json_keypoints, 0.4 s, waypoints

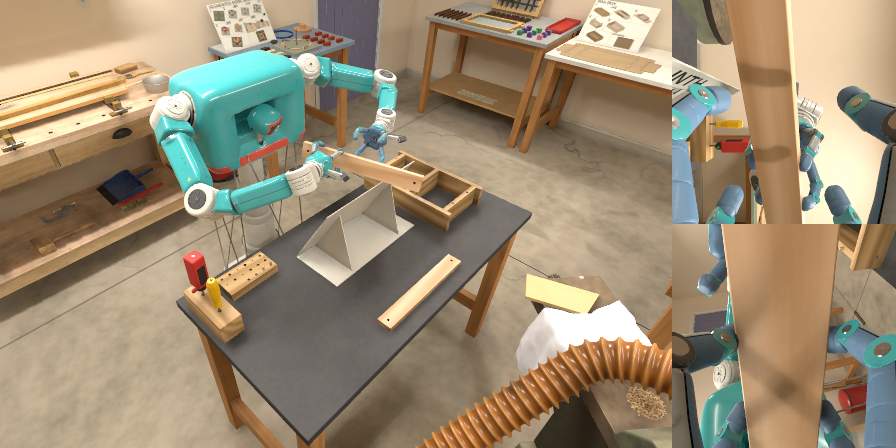R 436 13 347, -40 89 -23, -65 -45 -62, 67, tips 0 -41 122, 38 0 122, 0 39 123, -40 0 122. L 491 124 350, 42 -91 1, 64 30 71, 92, tips 0 53 123, 52 0 123, 0 -52 123, -52 0 123. Base. Camera 1235 -770 1033, -53 54 -65, 71 71 1
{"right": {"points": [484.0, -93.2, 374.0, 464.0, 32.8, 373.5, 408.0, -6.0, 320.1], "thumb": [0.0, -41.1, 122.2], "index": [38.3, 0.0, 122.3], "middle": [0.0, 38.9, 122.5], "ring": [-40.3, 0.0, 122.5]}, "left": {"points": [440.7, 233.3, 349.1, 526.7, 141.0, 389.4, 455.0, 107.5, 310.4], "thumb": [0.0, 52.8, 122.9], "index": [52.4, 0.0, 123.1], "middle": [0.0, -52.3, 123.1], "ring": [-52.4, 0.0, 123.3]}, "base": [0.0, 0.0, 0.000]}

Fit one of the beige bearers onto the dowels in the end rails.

{"right": {"points": [473.9, -73.1, 345.9, 447.8, 46.6, 371.8, 401.1, 25.9, 321.6], "thumb": [0.0, -8.2, 109.3], "index": [-9.7, 2.0, 95.3], "middle": [0.0, -9.4, 93.8], "ring": [9.7, 2.0, 94.5]}, "left": {"points": [440.2, 233.2, 349.3, 526.1, 140.9, 389.5, 454.6, 107.5, 310.7], "thumb": [0.0, 52.5, 123.7], "index": [52.8, 0.0, 123.6], "middle": [0.0, -52.6, 123.1], "ring": [-52.7, 0.0, 123.3]}}
